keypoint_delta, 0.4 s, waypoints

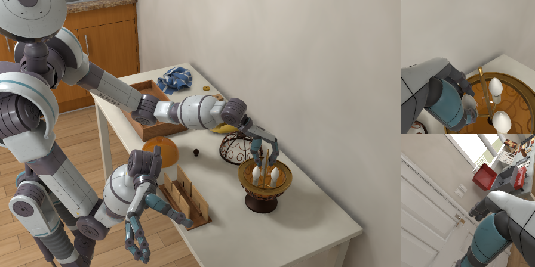R -65 900 782, 69 25 -68, -70 0 -71, 119, tips 21 -14 152, 30 130 154, 6 130 155. L 285 1198 1443, 8 96 -26, -96 0 -27, 23, tips 22 -36 152, 34 -80 154, 9 -79 153. Base. Camera 1379, 1 59 80, 100 -2 0

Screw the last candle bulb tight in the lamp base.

R501500500501500499501500499 L526502501468498526436498477t500486497i499506498m500504499 B500500500
